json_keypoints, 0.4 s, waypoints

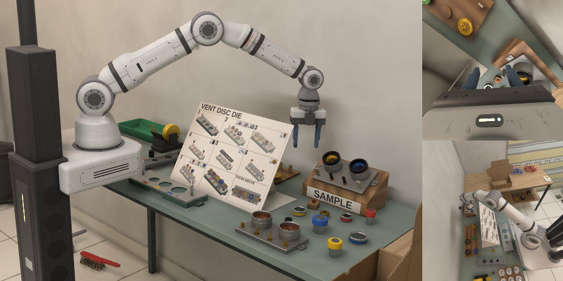R 600 -415 171, 0 0 -100, 73 -68 0, 59. Base. Camera -839 -1476 740, 65 69 -30, 73 -68 2
{"arm": {"points": [600.1, -415.6, 291.0, 570.9, -388.5, 171.2, 628.6, -442.0, 170.8]}, "base": [0.0, 0.0, 0.000]}

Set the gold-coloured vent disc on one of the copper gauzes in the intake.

{"arm": {"points": [606.1, -284.7, 186.4, 569.8, -267.3, 66.6, 640.6, -301.7, 66.1]}, "base": [0.1, 0.0, 0.000]}
